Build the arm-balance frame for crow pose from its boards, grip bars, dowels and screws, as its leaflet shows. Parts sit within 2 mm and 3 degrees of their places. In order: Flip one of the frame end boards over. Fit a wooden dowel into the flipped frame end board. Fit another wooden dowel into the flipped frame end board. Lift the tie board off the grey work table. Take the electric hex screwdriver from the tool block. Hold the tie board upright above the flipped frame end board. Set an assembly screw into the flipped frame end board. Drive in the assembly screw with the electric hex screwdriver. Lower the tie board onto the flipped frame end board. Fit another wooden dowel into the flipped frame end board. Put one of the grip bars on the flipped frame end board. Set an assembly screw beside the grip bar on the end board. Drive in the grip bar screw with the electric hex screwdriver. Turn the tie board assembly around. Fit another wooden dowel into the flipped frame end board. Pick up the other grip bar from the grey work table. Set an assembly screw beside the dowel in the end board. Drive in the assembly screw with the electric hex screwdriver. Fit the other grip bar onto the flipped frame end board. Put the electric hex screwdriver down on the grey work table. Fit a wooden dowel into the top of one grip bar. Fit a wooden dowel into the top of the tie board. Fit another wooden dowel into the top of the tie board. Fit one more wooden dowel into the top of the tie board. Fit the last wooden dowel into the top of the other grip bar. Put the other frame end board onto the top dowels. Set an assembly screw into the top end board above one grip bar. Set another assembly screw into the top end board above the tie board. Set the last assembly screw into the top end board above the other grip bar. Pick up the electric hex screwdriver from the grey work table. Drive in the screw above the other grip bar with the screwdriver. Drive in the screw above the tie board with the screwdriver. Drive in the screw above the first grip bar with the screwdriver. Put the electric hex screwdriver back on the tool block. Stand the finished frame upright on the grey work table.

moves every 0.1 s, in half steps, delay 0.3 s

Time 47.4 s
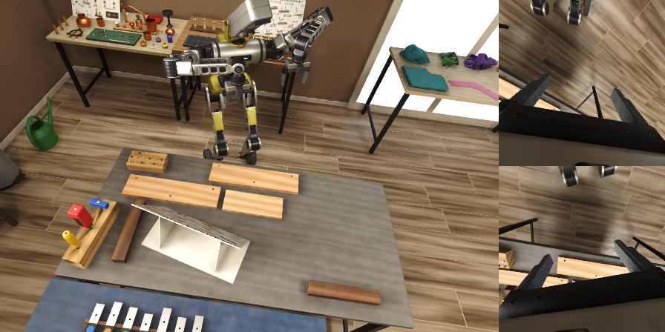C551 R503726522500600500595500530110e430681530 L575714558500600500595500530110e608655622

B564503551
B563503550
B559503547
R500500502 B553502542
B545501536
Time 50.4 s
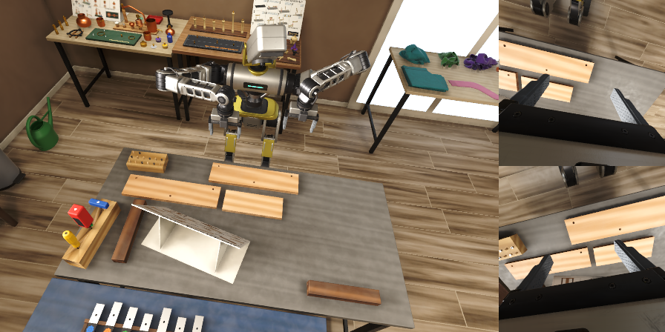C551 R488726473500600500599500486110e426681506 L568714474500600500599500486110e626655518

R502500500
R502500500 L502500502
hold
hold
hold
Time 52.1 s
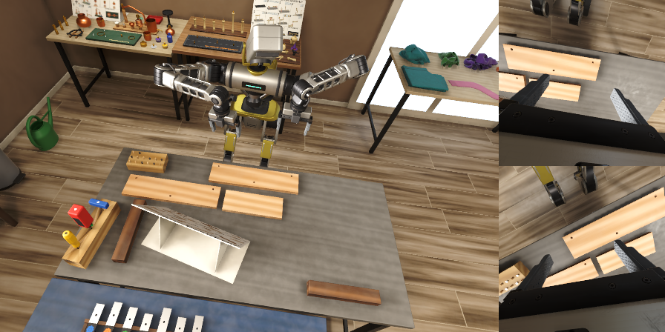C551 R492728478516598508592488463110e422681513 L562714471500600500598500480110e623655510

R569490510533548469500e504498498
R571484506537552469500e504498498
R572478498539556468500e504498498
R571474488543560468500e504498498
R566472478545562468500e504498498
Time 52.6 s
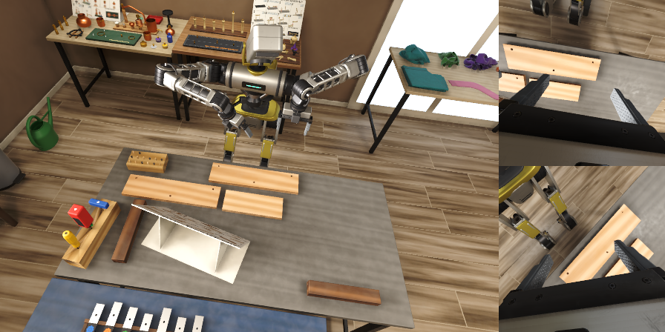C551 R509727483547586520567481428110e424680512 L562714471500600500598500480110e623655510

R561472469546564470500e504498498
R552472457546564470500e502500498
R544472450543564468500e502500500
R533476443541564468500
R523478440542564470500
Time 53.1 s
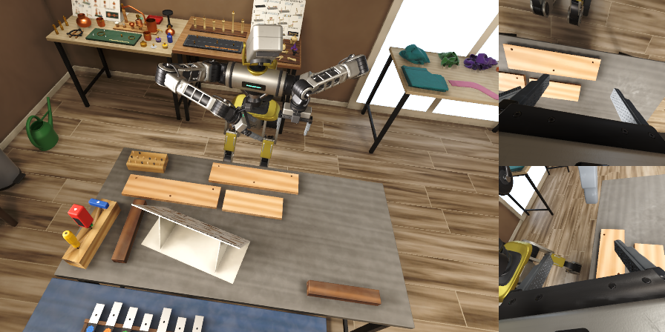C551 R528721478579560513513505401110e425679511 L562714471500600500598500480110e623655510

R513480437540564470500
R502482436535564469500
R490486435535564469500
R476490436535564467500
R462494437535566465500
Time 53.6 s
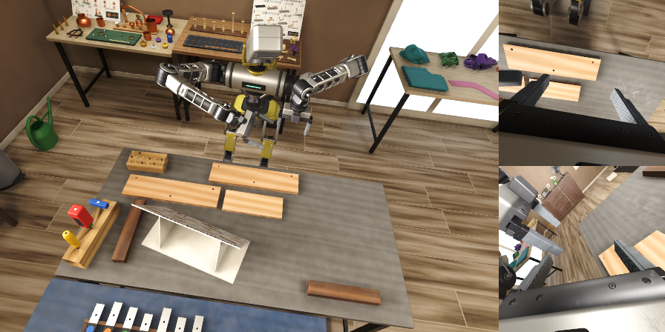C551 R536714463591535479463547420110e426679511 L562714471500600500598500480110e623655510

R448502438535568465500e498502500
R435508441535568465500e500498500
R423512449535570463500e498496502
R410518456535574463500e498500502
R397524465533578461500e498500502
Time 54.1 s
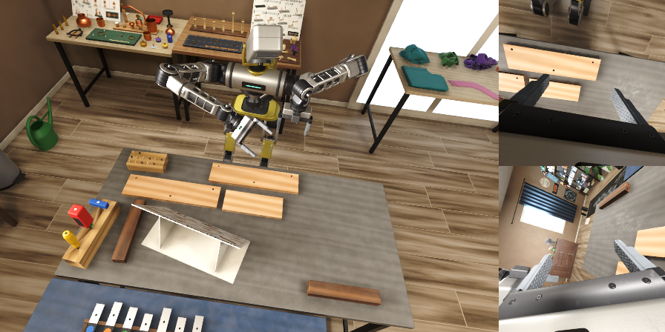C551 R528712445573523436450582472110e426679511 L562714471500600500598500480110e623655510

R383530476535582459500e496500502
R371536489536586457500e494498505
R366540502538590454500e495498507
R377538517536588455500e495498507
R398532527534580455500e493498509
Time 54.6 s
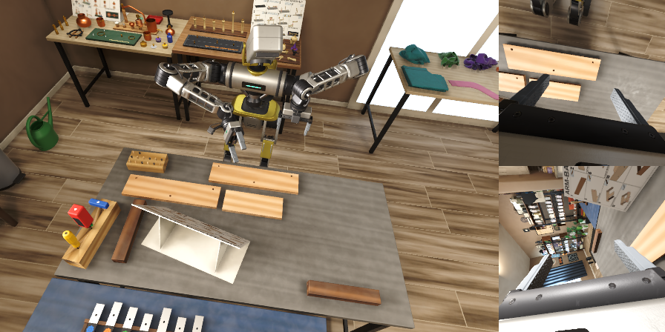C551 R502718435526531408485595528110e425679511 L562714471500600500598500480110e623655510

R419528535532572457500e493496509
R437524540531564459500e493496509
R456520542531558461500e493498509
R468514543529554463500e493498509
R478510544527550464500e493498509
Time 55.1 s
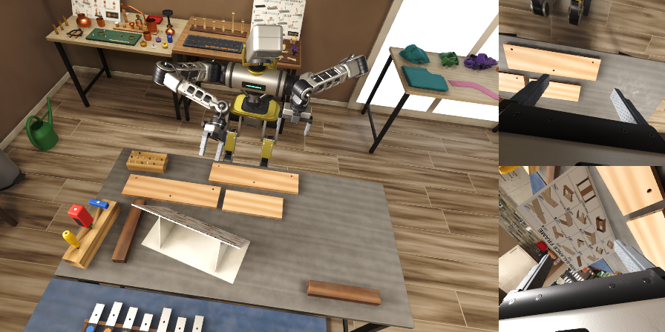C551 R472728440477561424553573542110e422679514 L562714471500600500598500480110e623655510

R488504545525546466500e491498509
R496502545525542470500e493500507
R502498544526538472500e495500507
R506494542524534474500e493500509
R507490538522530476500e495500507
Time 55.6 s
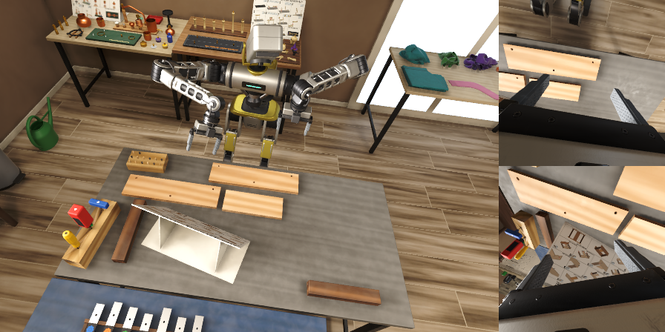C551 R464731452473586457590538520110e420678517 L562714471500600500598500480110e623655510

R509490533520526478500e495500507
R511488531518522480500
R511488529517520484500
R510488523515516487500
R508490519513514489500
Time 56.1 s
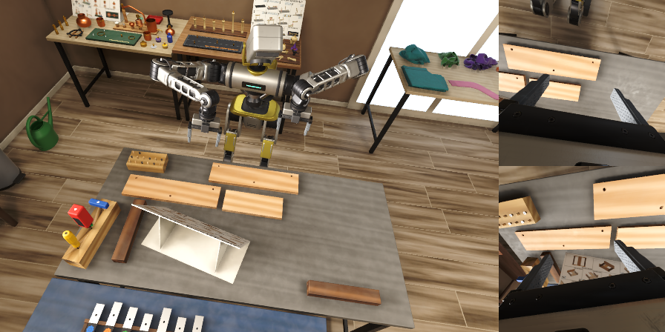C551 R466730463487598484599513496110e418678519 L562714471500600500598500480110e623655510

R505492516509510491500
R505492512507508493500
R505494508506506495500
hold
hold
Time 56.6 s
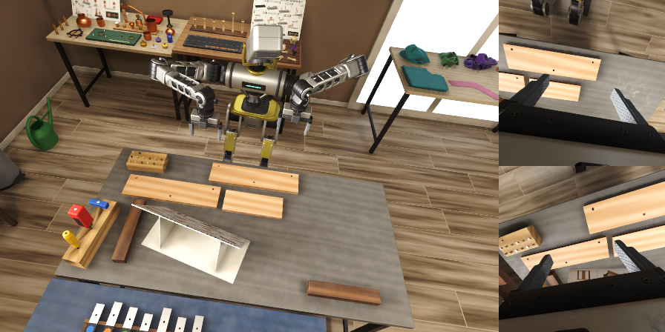C551 R468727469498600498598502482110e417679520 L562714471500600500598500480110e623655510

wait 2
L504498500
L508496497498498500500
L514494495498494500500
L521494492498492502500e511500515
L527490490496490502500e516500521
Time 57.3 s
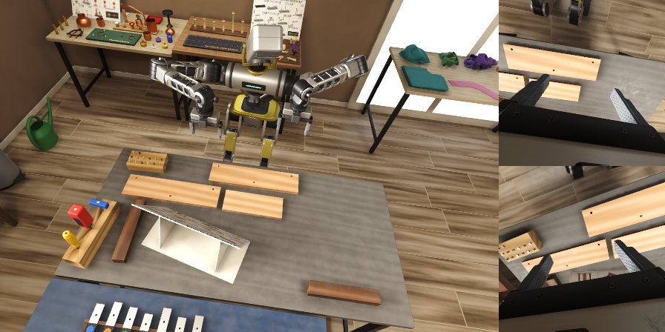C551 R469726470500600500598500480110e417679520 L562714471500600500598500480110e623655510

L531488491494490503500e518504525
L537488491494488505500e523508528
L543486490496486504500e525510530
L549484490494484505500e525512532
L553486491495482507500e529516536
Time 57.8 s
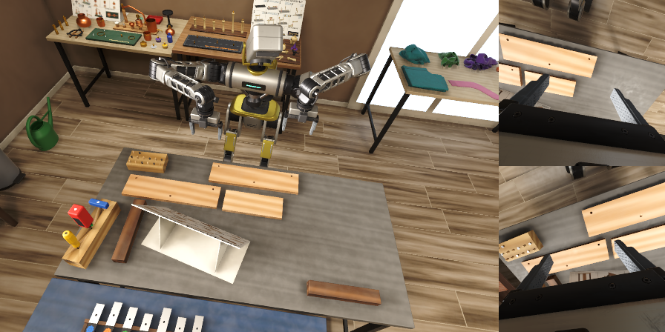C551 R469726470500600500598500480110e417679520 L568711469498600497599501487110e627656515

L556488493495482508500e531520535
L556492495495484508500e531524535
L558494497497484510500e531530535
L558498499497482512500e531534535
L556502499497482512500e531540533
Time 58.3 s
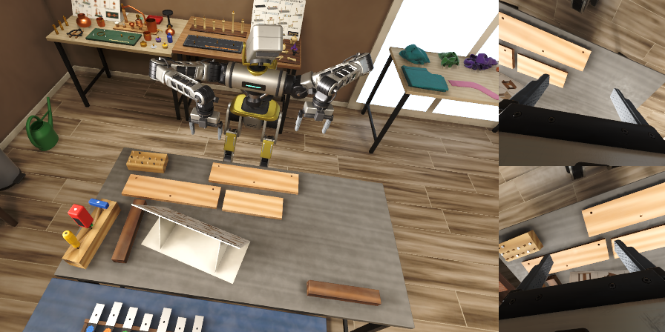C551 R469726470500600500598500480110e417678520 L582708467493599491600508503110e635660524

L552508501499486514500e531544527
L546514502501488516500e528548524
L542518500501490516500e526550518
L534522501501492516500e525556512
L526526500501494516500e523560506
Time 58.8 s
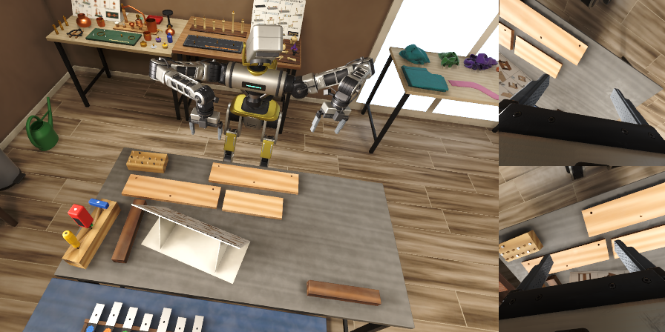C551 R469726470500600500598500480110e417679520 L597708466482597487596520517110e644671533

L518532496503498516500e518560498
L507532493503502516500e513556489
L497532490503504516500e510556481
L489532489503508514500e506552471
L481530486505510510500e503548468
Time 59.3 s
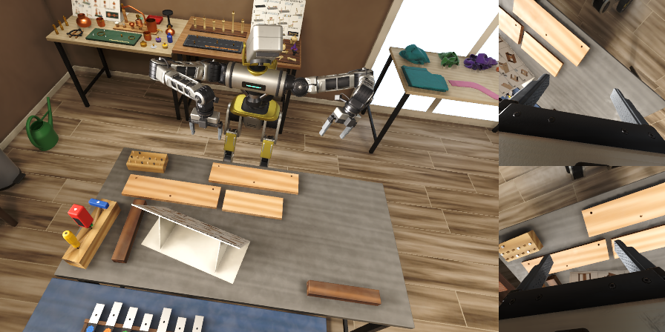C551 R469726470500600500598500480110e417679520 L606714466467594487591535524110e650687536

L475526484505512508500e500544460
L468522483503514506500e496534456
L464520483502516504500
L462516483502518500500e488522451
Re500496502 L462512481502518496500e484512449
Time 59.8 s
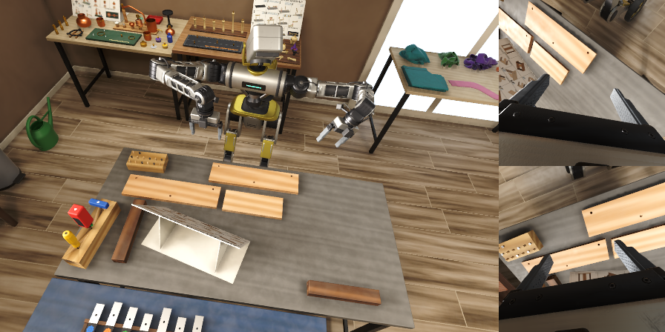C551 R469726470500600500598500480110e417679520 L602722463455589494587545518110e651701528

L462506481499518494500e481502447
Re500498502 L460500481499520490500e479492448
L463498485499518488500e478484454
Re500498502 L471496487499516486500e480482460
L475494486499514486500e479476464
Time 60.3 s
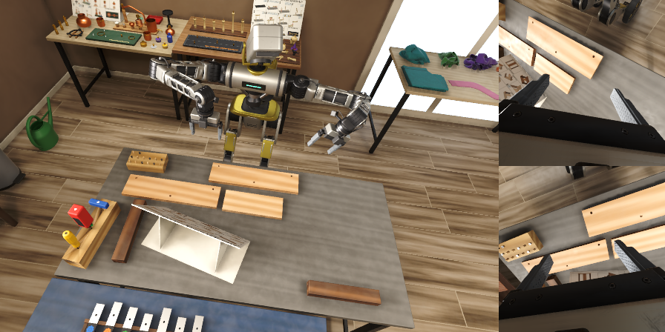C551 R469726471500600500598500480110e417678520 L592726458456590502590544504110e648705515

L479490488497514484500e479472468
L483488489494512482500e479470472
L489488489494510482500e480468476
L493486489496508482500e480464480
L495484490496506482500e482468483
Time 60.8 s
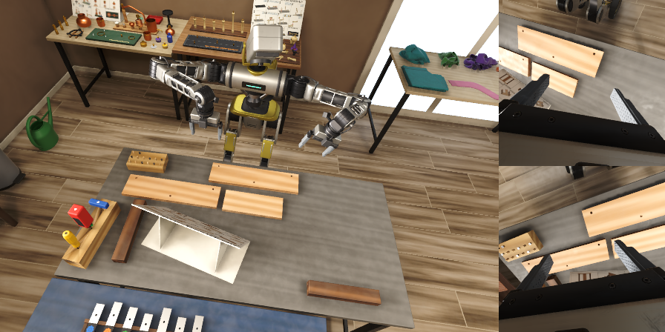C551 R469726470500600500598500480110e417678520 L584725454469595507594532490110e642699504

L497484492494504482500e483470485
L501486492495504484500e485468491
L501486494497502486500e488470495
L501486494497502486500e488474495
L504488496497502488500e490478497
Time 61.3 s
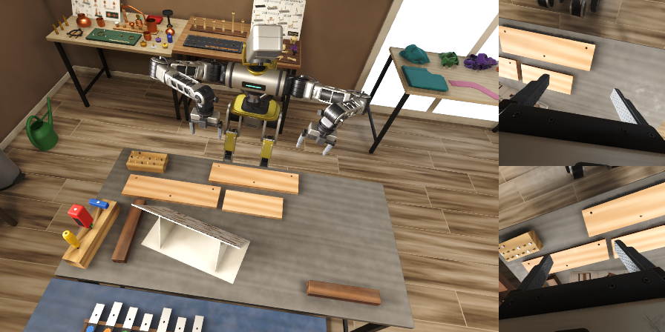C551 R469726470500600500598500480110e417677520 L582721451486599504597514482110e637691498

L504490496497500490500e494482501
L504492498497500494500e496486502
L504494498498500496500
L502496498
L500498500500500498500
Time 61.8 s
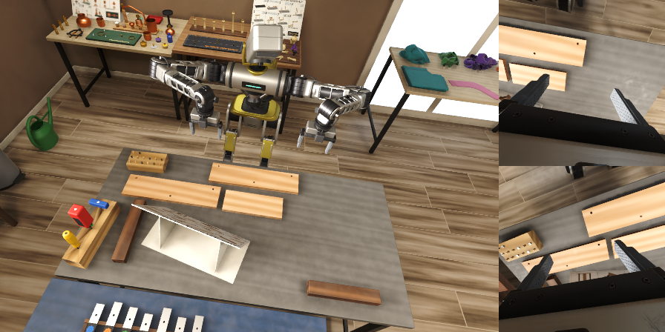C551 R469726470500600500598500480110e417677520 L583717450498600501598502480110e634684497

hold
L500500500
hold
R500506500502500498460 L500508500502500500460
R498536500516498497460 L504544504516498499460
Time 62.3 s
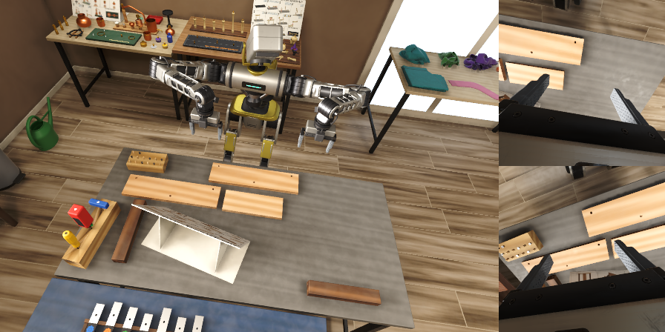C551 R469726470500600500598500480110e417678520 L583716450500600500598500480110e633683497

R496570500530496495460 L509584507530498495460
R498588500538496495460 L510602505536498493460
R496586502538498493460 L509602507538496493460e479526468
R496584502536498493470 L509600509538496495463e475524466
R496584500536496495500 L509598509536498495500
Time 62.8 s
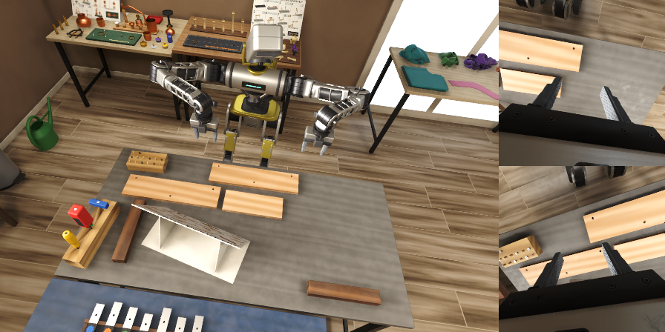C551 R468734471502599511598500481058e418682517 L584726450502599512598500481068e632685495

R498584500538496495500 L509598507536498495500
R496582500538498493500 L509598507536496495500
R496582500536498493500 L509598507536496493500
R496582500534496495500 L509596507534498493500e446554459
R498582500528496496500 L508594505528498496500
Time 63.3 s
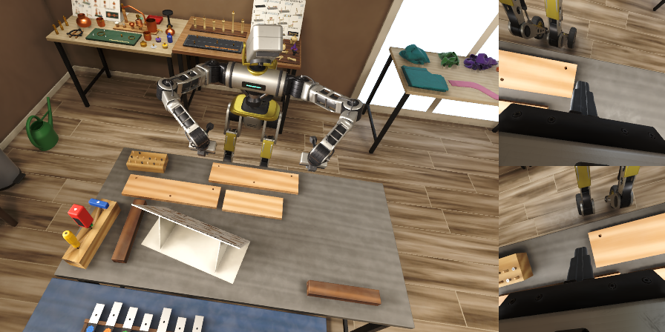C551 R467757471507589546599501484000e425697506 L587753452507589545599501484000e625694485

R498578498520498496500 L506586503520498496500
R498548500510500499500 L502554504510500499500
R500516500 L500518500502500500500
hold
hold
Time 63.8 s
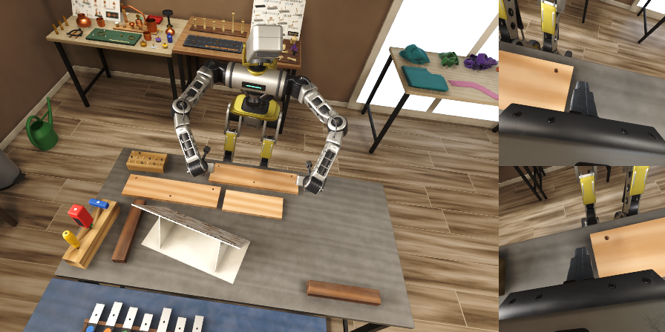C551 R467779471510571569599499486000e439716497 L589779454509571569599500487000e612710476

hold
hold
R502516498500498500500 L496514502
R506532495 L492530503
R506540495e528518494 L494538503
R504536498 L496534500
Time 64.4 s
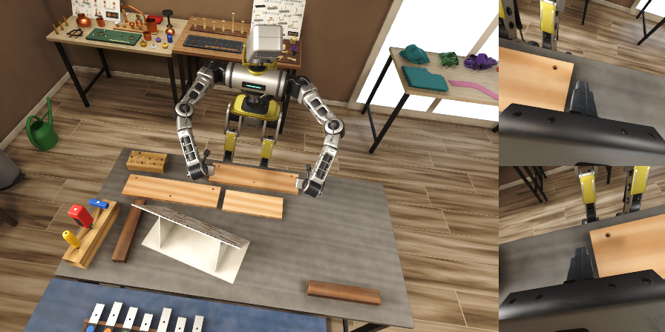C551 R467781471510571570599500486000e441718497 L589781454509571570599500487000e610711475

R510522499 L490522501
R516508499 L484508501e488496495
R516500497498500502500 L484500501e492494497
R514498499 L486500501e496496500
R512500499 L488500501
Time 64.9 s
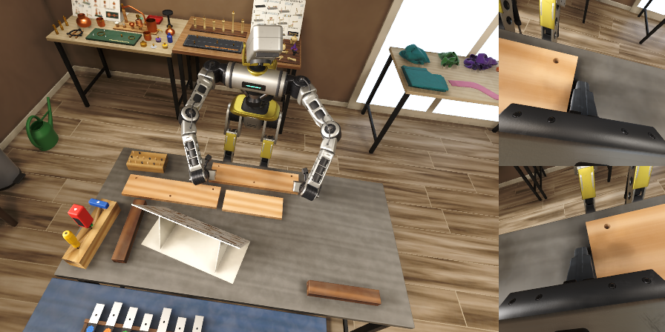C551 R468790470509570570599499487000e447723496 L587789455509571570599500487000e607716474

R512498499498500498500 L488498501498500502500
R508486495488500499500 L486488499488500503500
R505474493474500500500 L482476498474500506500
R501470494466500501500 L477470494467500509500
R499476492466500499500 L477474492467498509500
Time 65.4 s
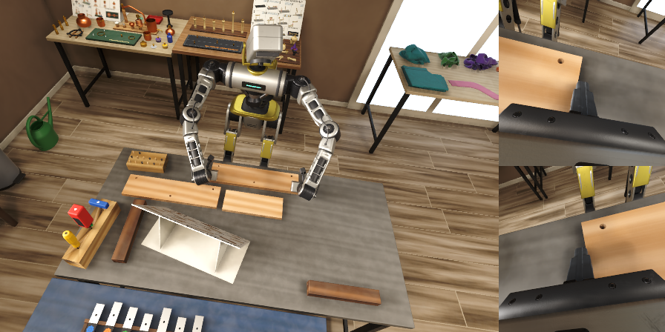C551 R470790470508571570599502487000e448722495 L585789455510571570599499487000e606715474

R497480490466500499500 L475480490467498509500
R497480490464500501500 L475482490464500507500
R497480490464500501500 L475480490464500507500
R497482488464500501500 L475480490465500509500
R497482488464500501500e461468532 L475482490465500509500
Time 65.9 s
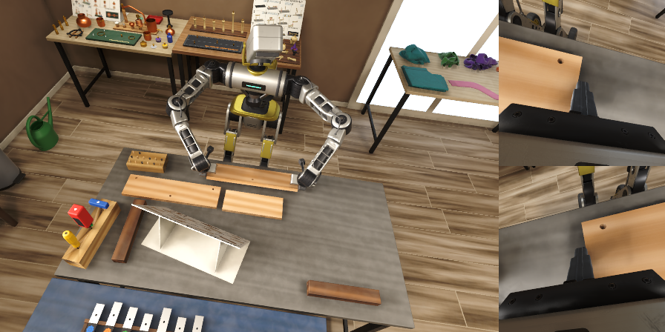C551 R467785468504588547599502488000e431711501 L583785453507588547599499487000e619706479

R497482490464500501500e465466531 L475484490465500509500
R497482490464500501500 L475484490465500509500e524482524
R499484490464498501500 L475484492464502507500e520486520
R497486488464498501500 L475484490464502507500
R497486488464498499500 L475486490465500509500
